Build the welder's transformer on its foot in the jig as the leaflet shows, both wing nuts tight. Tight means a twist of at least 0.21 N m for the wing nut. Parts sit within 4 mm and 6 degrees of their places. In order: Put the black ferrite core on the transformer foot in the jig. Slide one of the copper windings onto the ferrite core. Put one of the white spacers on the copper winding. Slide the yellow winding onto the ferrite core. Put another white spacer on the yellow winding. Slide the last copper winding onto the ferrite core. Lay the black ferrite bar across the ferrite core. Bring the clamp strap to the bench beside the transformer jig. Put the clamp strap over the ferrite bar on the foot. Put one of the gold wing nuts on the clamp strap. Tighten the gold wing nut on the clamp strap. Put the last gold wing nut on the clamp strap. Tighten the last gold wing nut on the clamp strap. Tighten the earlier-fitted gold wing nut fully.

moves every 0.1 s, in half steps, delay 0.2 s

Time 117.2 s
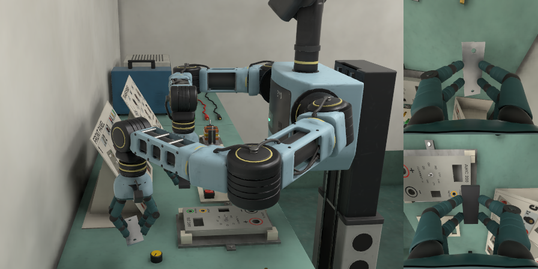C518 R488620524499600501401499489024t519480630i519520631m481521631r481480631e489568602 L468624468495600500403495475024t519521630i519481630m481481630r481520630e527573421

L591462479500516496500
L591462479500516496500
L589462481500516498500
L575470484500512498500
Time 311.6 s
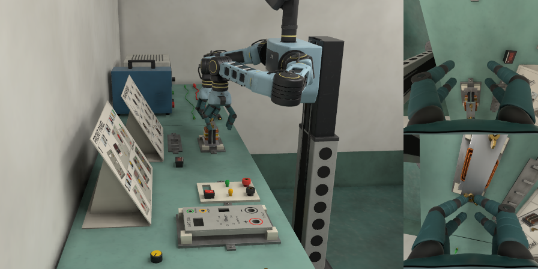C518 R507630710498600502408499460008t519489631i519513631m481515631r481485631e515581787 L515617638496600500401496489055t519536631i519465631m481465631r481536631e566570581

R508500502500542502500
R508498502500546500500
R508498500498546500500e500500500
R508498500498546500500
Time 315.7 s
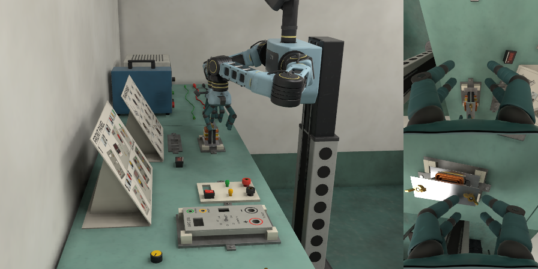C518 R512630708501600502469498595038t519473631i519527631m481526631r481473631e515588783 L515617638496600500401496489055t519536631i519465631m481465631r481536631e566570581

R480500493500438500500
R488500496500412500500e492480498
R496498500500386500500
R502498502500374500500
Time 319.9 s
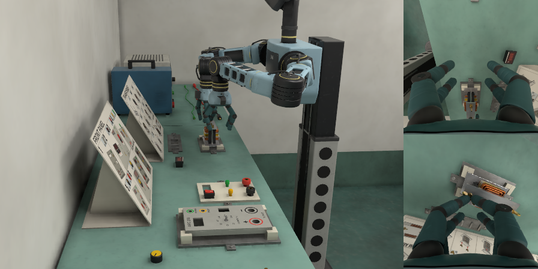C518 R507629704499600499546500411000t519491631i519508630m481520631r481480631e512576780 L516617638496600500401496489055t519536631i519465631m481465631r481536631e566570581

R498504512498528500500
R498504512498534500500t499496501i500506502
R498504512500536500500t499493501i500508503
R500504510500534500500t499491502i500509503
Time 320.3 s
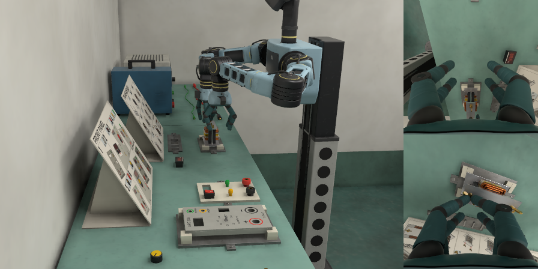C518 R506629705498600499537499407000t519492631i519508630m481520631r481480631e512577781 L516617638496600500401496489055t519536631i519465631m481465631r481536631e566570581

R500502510500534500500t500488503i500507502
R502502510500534502500t500486504i500500499
R502502512500536502500t501485504i500495498
R502500504500492500500t502486504
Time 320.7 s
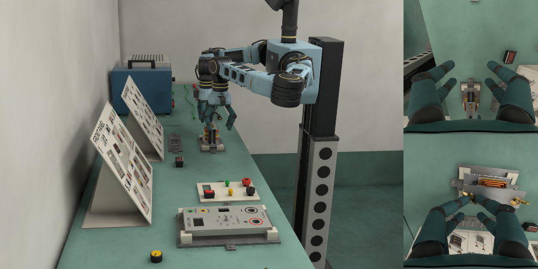C518 R506630705498600499514499401012t518489630i519517633m481520631r481480631e512577782 L515617638496600500401497489055t519536631i519465631m481465631r481536631e566570581

Rt501502500i500494498
Rt500510498i500490497
R502498498t499511498i500489497
Rt499507498i500489496
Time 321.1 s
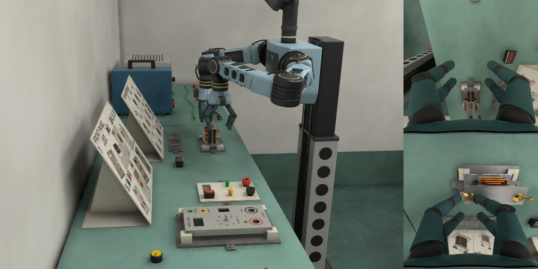C518 R506630706498600499516499401018t519480634i519514632m481520631r481480631e512578782 L516617638496600500401496489055t519536631i519465631m481465631r481536631e566570581

Rt500505498i500489496
R502500504t500508497i500489496
R504500504t500510496i500490496
Rt500511495i500491496
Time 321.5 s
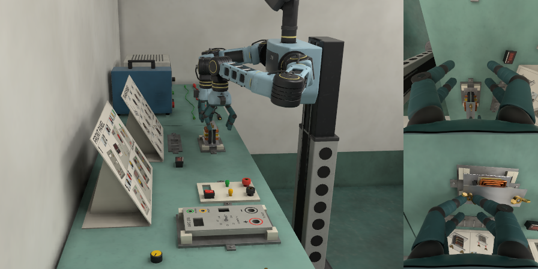C518 R506630705498600499518500402007t519487632i519510631m481520631r481480631e512578782 L515617638496600500401496489055t519536631i519465631m481465631r481536631e566570581

Rt500510496i500493496
Rt500503499i500500499
Rt500499501i500503501
R502500500t501495503i500503502
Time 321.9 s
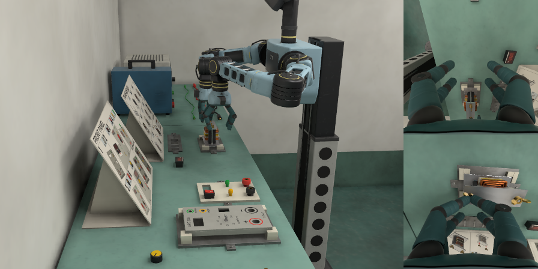C518 R506630706498600499518500402000t518493629i519507629m481520631r481480631e512578782 L515617638496600500401497489055t519536631i519465631m481465631r481536631e566570581

Rt501492503i500504502
Rt500490503i500508503
Rt500486503i500511503
Rt500484503
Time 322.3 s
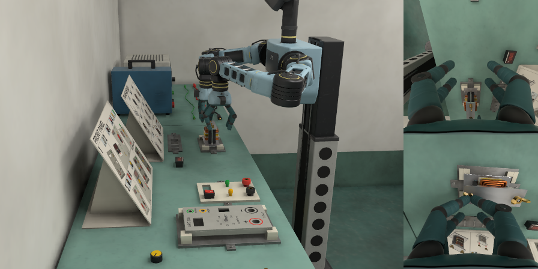C518 R506629706498600499518500402000t519492630i519506630m481520631r481480631e512578782 L516617638496600500401496489055t519536631i519465631m481465631r481536631e566570581

Rt500484502i500505500
Rt500483502i500499499
Rt501485503i500496499
R502502510500500500500t501488504
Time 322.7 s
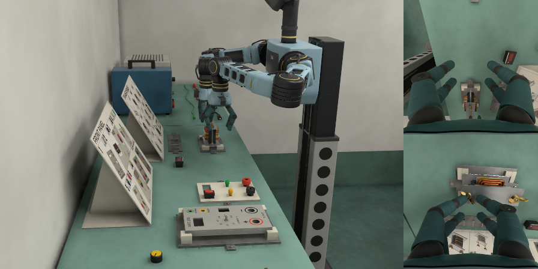C518 R506629705498600499517499402014t518485630i519516632m481520631r481480631e512578782 L515617638496600500401497489055t519536631i519465631m481465631r481536631e566570581

Rt501490505
Rt500493504
R504504510t500494504
Rt499494503
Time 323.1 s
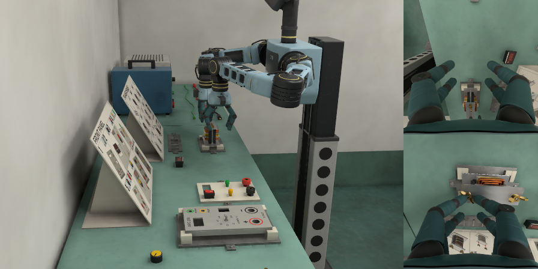C518 R506629705499600499517499401010t519487632i519513631m481520631r481480631e512577782 L515617638496600500401496489055t519536631i519465631m481465631r481536631e566570581

Rt499493502
Rt500492501
Rt501490500
R504504506500502502500t501489499
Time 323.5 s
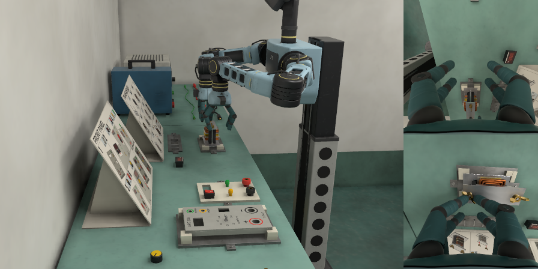C518 R506629705499600499517499401008t518489632i519513631m481520631r481480631e512578782 L515617638496600500401496489055t519536631i519465631m481465631r481536631e566570581

R504504508500514502500t502489500
R504502510500524500500t502489501
R504500514500530500500t502490504
R506500514500534500500t501493505
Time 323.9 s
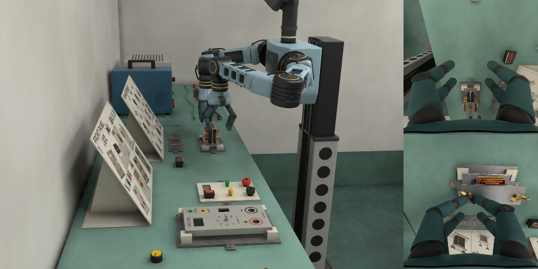C518 R506630705498600499510499401010t519486629i519513631m481520631r481480631e512578782 L515617638497600500401497489055t519536631i519465631m481465631r481536631e566570581

R506500514500534500500t500498504i500499499
R506502514500534500500t499499504
R506504512500534500500t498498504i500498498
R506504510500536502500t498496503i500497498
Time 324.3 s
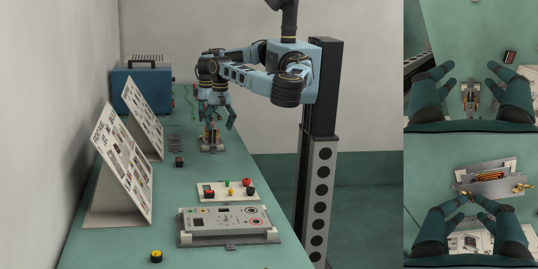C518 R506629707498600499488499401007t518490632i519513631m481520631r481480631e513578783 L515617638496600500401496489055t519536631i519465631m481465631r481536631e566570581

R506504508500536502500t499492502i500496499
R506502508500536502500t501499498i500499501
R504500508500534500500t502501496
R502500508500534500500t502504496i500499501e502496506
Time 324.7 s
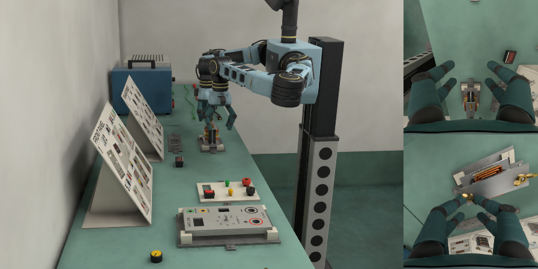C518 R506630707498600500470499405012t517485634i519513631m481520631r481480631e513579784 L516617638496600500401496489055t519536631i519465631m481465631r481536631e566570581

R504500508500534500500t502505495i500498501
R504498506500536500500t502507495i500497500
R506498506500536500500t501507497i500496499
R506498506500536500500t500506500i500496497
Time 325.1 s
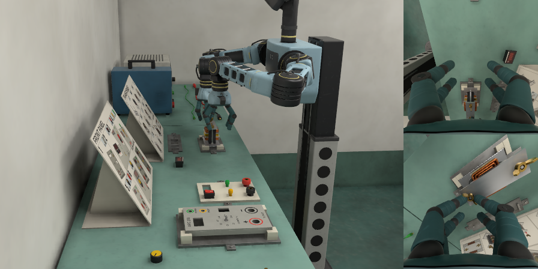C518 R506630708498600501448499414009t520488628i519513632m481520631r481480631e514579785 L515617638496600500401496489055t519536631i519465631m481465631r481536631e566570581

R506498504500534500500t499505503i500498498
R506498504500534500500t497505503
R506498502500534500500
R506500502500536502500
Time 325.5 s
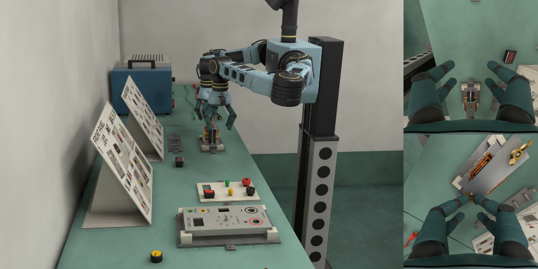C518 R507630709498600501434499425007t518490632i519513631m481520631r481480631e514580786 L516617638496600500401496489055t519536631i519465631m481465631r481536631e566570581

R506502504500536502500
R506502504498536500500t502497498i500499500
R504502504498536500500t504492498i500497499
R504502504500536500500t505493497i500496499
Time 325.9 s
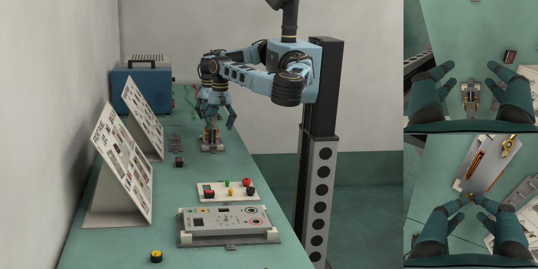C518 R507630710498600501418499443009t517489632i519514632m481520631r481480631e515581786 L515617638496600500401496489055t519536631i519465631m481465631r481536631e566570581

R506500504500536500500t504493497i500496499
R508498504500534500500t502499497i500496499
R508498504500534500500t499505499i500497499
R508500504500534500500t499506499i500498499
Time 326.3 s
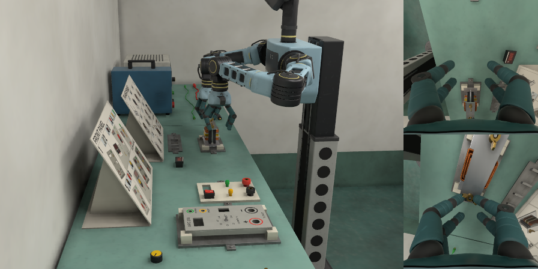C518 R507630710498600501408499461015t522481629i519512631m481520631r481480631e515582787 L515617638496600500401496489055t519536631i519465631m481465631r481536631e566570581

R508500504500536500500e498498502
R508500502500536500500
R508500502500536500500
R508500502500534500500
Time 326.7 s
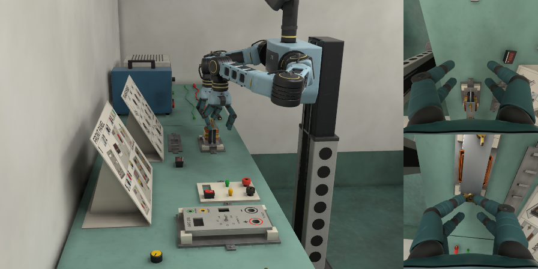C518 R508630710499600502402499479012t521484629i519512631m481520631r481480631e515582787 L516617638496600500401496489055t519536631i519465631m481465631r481536631e566571581

R508500502500534500500
R508500500500534502500
R508500500500536500500
R508500500500536500500
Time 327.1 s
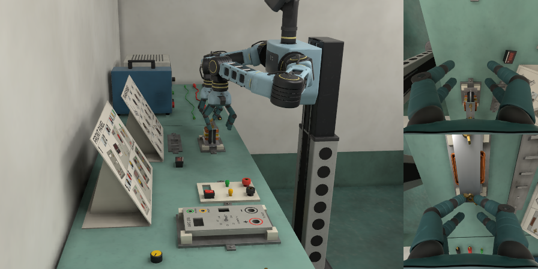C518 R509630710499600502400499499012t521484629i519513631m481520631r481480631e515582787 L515617638496600500401496489055t519536631i519465631m481465631r481536631e566571581

R508500500500536500500
R508500500500534500500
R508500500500534500500
R506500500500534500500
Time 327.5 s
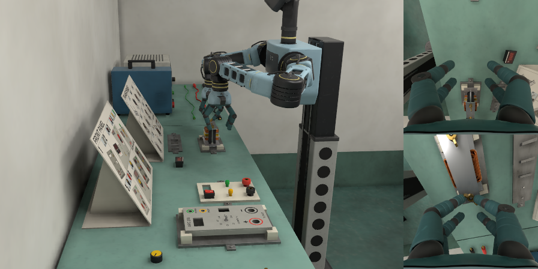C518 R510630710499600502403499523012t521485629i519513631m481520631r481480631e515583787 L515617638496600500401496489055t519536631i519465631m481465631r481536631e566571581

R506500500500536500500
R508500500500536500500
R508500498500536500500
R506500498500532500500
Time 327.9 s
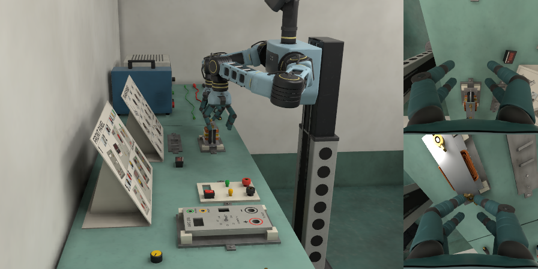C518 R510630710500600502408499540012t521485629i519513631m481520631r481480631e515584787 L516617638496600500401496489055t519536631i519465631m481465631r481536631e566571581

hold
hold
hold
hold
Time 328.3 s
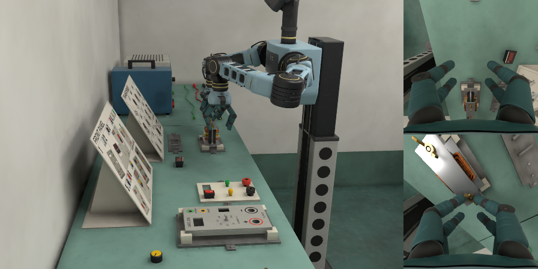C518 R511630710500600502415499553012t521485629i519513631m481520631r481480631e515585786 L515617638496600500401496489055t519536631i519465631m481465631r481536631e566571581

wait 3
Rt500501500i500499500
Ri500499500
R496500494500486500500t500498500i500502500m500502500r500498500
R490500488500470500500t500496500i500504500m500504500r500496500
R489500480500458500500t500492501i500509500m500507500r500493500
R489498478500450500500t499490501i500512500
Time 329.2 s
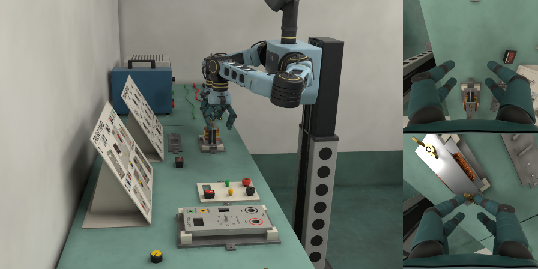C518 R510630710500600503413499549014t520483629i519514631m481520631r481479631e515585785 L516617638496600500401496489055t519536631i519465631m481465631r481536631e566571581

R495498484500426500500t499493502r500497500e492484486
R498498492500398502500t499497501
R500500500498378502500
R502500502498368500500t499500500
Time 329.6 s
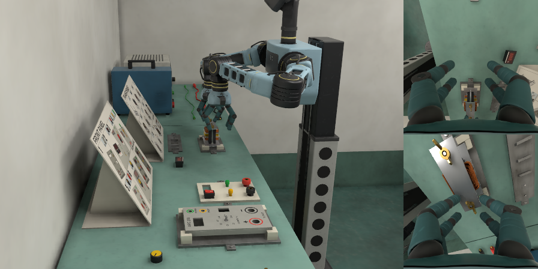C518 R509630706499600503401499515035t520473631i519525631m481526631r481474631e514583782 L515617638496600500401496489055t519536631i519465631m481465631r481536631e566570581

R502500504500366498500
R502498502500366500500
R500498502500366500500e496482502
R502498502500366500500
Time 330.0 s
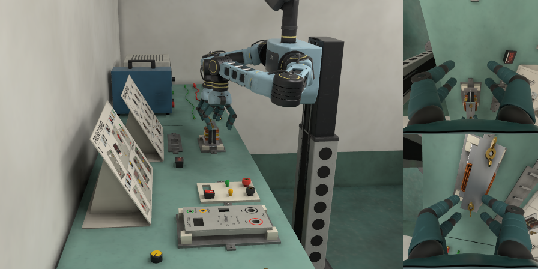C518 R510630706498600501425499434037t519473631i519527631m481527631r481474631e513581783 L515617638496600500401496489055t519536631i519465631m481465631r481536631e566570581

R502500502500366500500
R502500502500366500500
R502498502502366500500
R502498502502366500500
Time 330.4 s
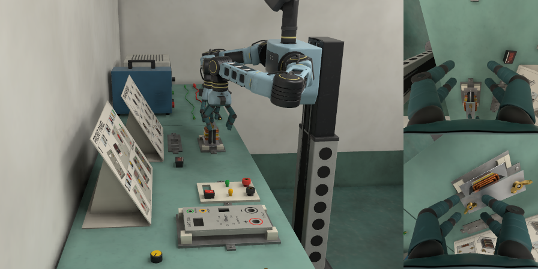C518 R511630706498600499485499401037t519473631i519527631m481527631r481474631e513579783 L515617638496600500401496489055t519536631i519465631m481465631r481536631e566571581

R502498502502366500500e498484498
R502500500500370500500
R498500494500394500500
R494500486500422500500
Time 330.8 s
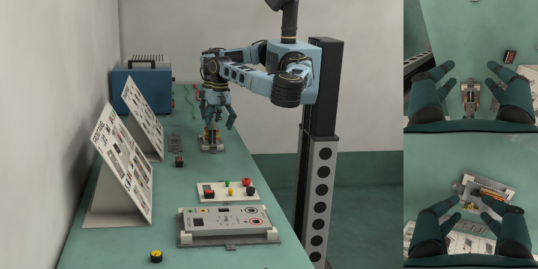C518 R511630707499600498567499426037t518473631i519527631m481527631r481474631e513576783 L515617638496600500401496489055t519536631i519465631m481465631r481536631e566570581

R493498480500442500500
R493498478500454500500
R497500484500470500500
hold
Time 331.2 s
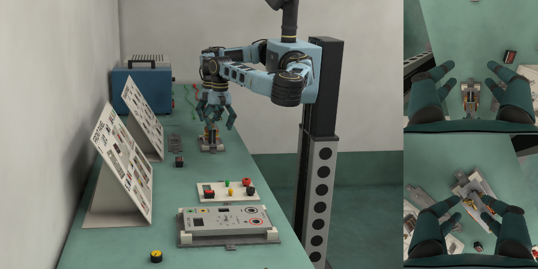C518 R509630705500600498590499457037t519473631i519527631m481527631r481474631e512576780 L515617638496600500401496489055t519536631i519465631m481465631r481536631e566570581

hold
R502498500
hold
hold
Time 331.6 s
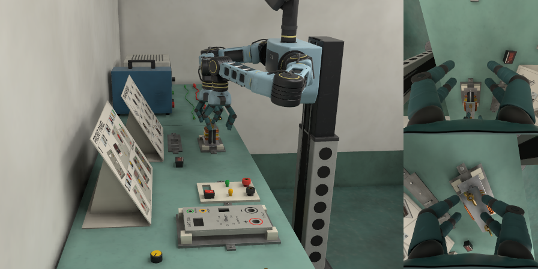C518 R509630704500600498594499466037t519473631i519527631m481527631r481474631e511576779 L515617638496600500401496489055t519536631i519465631m481465631r481536631e566570581

R502500502t500511500i500489500m500488500r500511500
R502502504t500505499i500491498m500492498r500509498
Rt500503500i500496500m500496500r500505500
Rt500504500i500495500m500495500r500505500
Rt500504501m500497501
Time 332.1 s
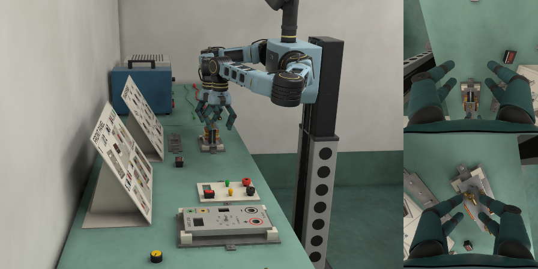C518 R509630704500600498594499465023t519480630i519519631m481519631r481481631e511576779 L515617638496600500401496489055t519536631i519465631m481465631r481536631e566570581

Rt500504500m500496500
Rt500505498i500491497m500492497r500509497
Rt500512495i500481492m500481492r500519492
Rt500503501i500498501
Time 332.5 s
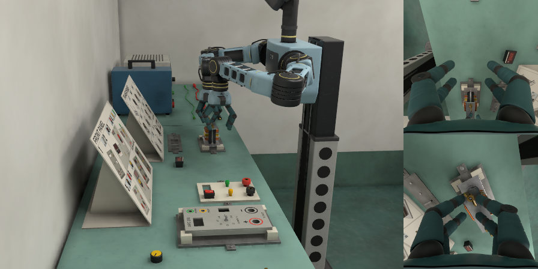C518 R509630704500600498594499465014t519484631i519514631m481515631r481486631e511576779 L515617638496600500401496489055t519536631i519465631m481465631r481536631e566570581

Ri500502502
Rt500498504i500507503
Rt500497504i500510504
Ri500512504
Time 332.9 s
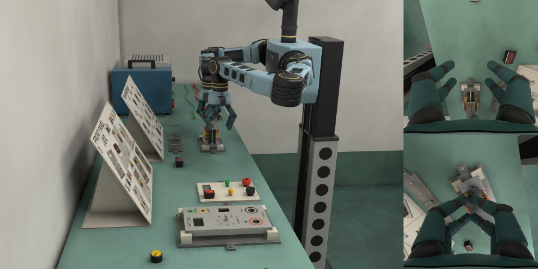C518 R509630704500600499594499465004t518487632i519507629m481506627r481494628e511576779 L515617638496600500401496489055t519536631i519465631m481465631r481536631e566570581

Rt500500499
Rt500502497i500512504
Rt500502497
Ri500512504
hold
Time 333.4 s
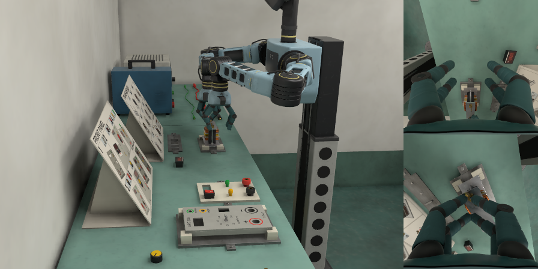C518 R509630704500600499594499465005t518488631i519509630m481506627r481494628e511576779 L515617638496600500401496489055t519536631i519465631m481465631r481536631e566570581

hold
R502502500500508500500i500512503
R502502500500518500500
R500502500500526500500i500512503
R500502500500530500500
R500502500500530502500
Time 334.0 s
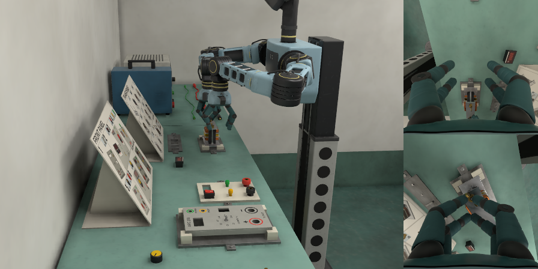C518 R508630704500600499592499460006t518488631i519510630m481506627r481494628e511576779 L515617638496600500401496489055t519536631i519465631m481465631r481536631e566570581

R500502500498530502500
R500502500498530500500t501500500
R498502500500530500500i500510503
R498502500500530500500t501501500
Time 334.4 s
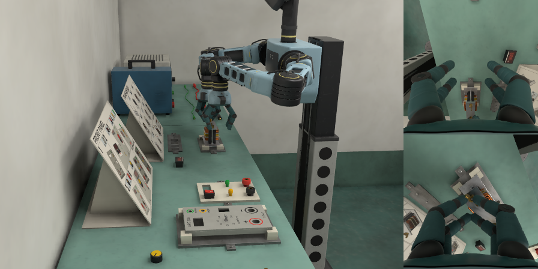C518 R508630705500600498582499443007t518487631i519511630m481506627r481494628e512576780 L515617638496600500401496489055t519536631i519465631m481465631r481536631e566570581

R500502500500530500500
R500502500500524500500i500509503e500496502
R500502500500518500500
R500502500500514502500
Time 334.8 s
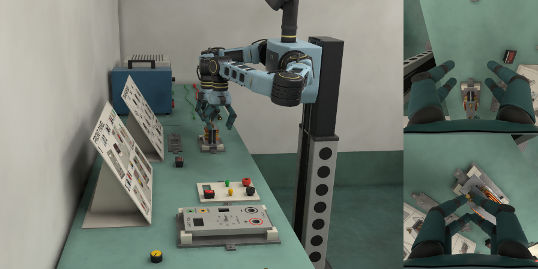C518 R508630705500600498573499432008t519487631i519511630m481506627r481494628e512577780 L516617638496600500401496489055t519536631i519465631m481465631r481536631e566570581

R500502498500512502500
R500502498500510500500
R500502498500512500500
R500502500500518500500
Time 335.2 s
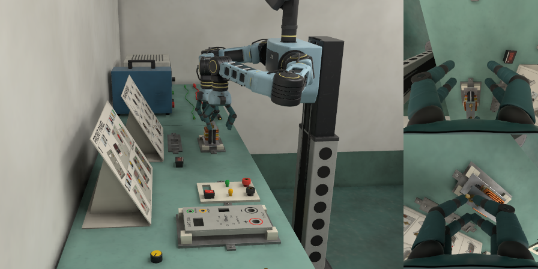C518 R507630705499600498567499426007t519487631i519511630m481506627r481494628e512576780 L516617638496600500401496489055t519536631i519465631m481465631r481536631e566570581

R500502500500522502500
R500502500500522500500
R500502500500518500500
R500502500500514500500
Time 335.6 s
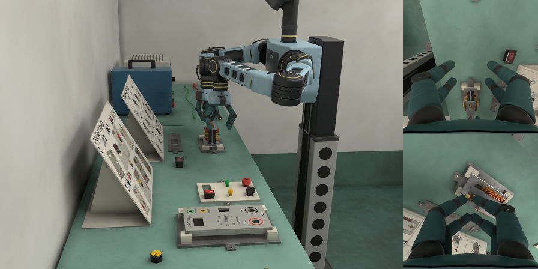C518 R507630705499600499559499419007t519487631i519511630m481506627r481494628e512576781 L516617638496600500401496489055t519536631i519465631m481465631r481536631e566570581

R500502498500512502500
R500502498500510502500
R500502498500512500500
R500502500500516500500
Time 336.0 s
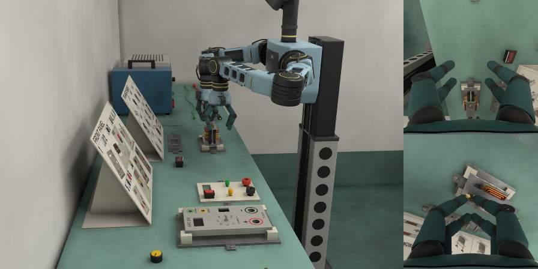C518 R507630705499600499553499415007t519487631i519511630m481506627r481494628e512577781 L516617638496600500401496489055t519536631i519465631m481465631r481536631e566570581

R500502500500522500500
R500502500500522500500
R500502500500518500500
R500502500500514500500
